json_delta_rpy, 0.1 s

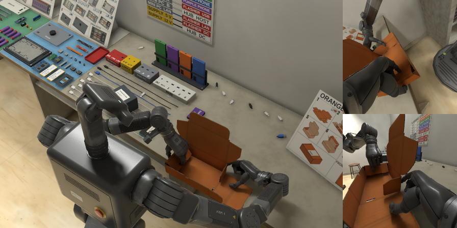R 449 -221 806, -36 66 -67, 63 70 35, 47, tips 20 6 122, 15 92 125, 6 44 74, -10 40 66, -21 39 60. L 377 1 824, 0 10 -100, 0 100 10, 26, tips 15 -18 124, 16 -74 125, 6 -44 74, -10 -41 65, -21 -39 60. Base. Camera -507 -666 2299, 54 41 -73, 58 -81 -3

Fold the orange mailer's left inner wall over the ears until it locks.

{"right": {"grip": 0.53, "thumb": {"thumb_x": 0.0, "thumb_y": 0.9, "thumb_z": -0.1}}, "left": {"position": {"x": 0.5, "y": 1.1, "z": -3.4}, "rotation": {"roll": 3.0, "pitch": 0.5, "yaw": 0.1}, "grip": 0.18, "thumb": {"thumb_x": 0.1, "thumb_y": -1.5, "thumb_z": -0.1}, "index": {"index_x": -0.2, "index_y": 1.0, "index_z": 0.7}, "middle": {"middle_x": 0.0, "middle_y": 0.0, "middle_z": -1.1}}}
